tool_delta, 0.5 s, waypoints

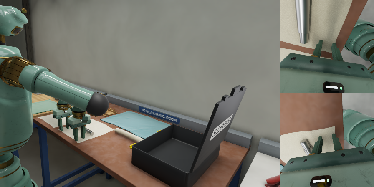R -308 496 953, -1 100 0, -65 -1 -76, 32. L -437 495 1070, 0 100 1, -64 0 -76, 31. Base. Camera 509, 1 24 97, 100 -4 0

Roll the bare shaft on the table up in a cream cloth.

R500500504500500500497 L500500505 B500500500
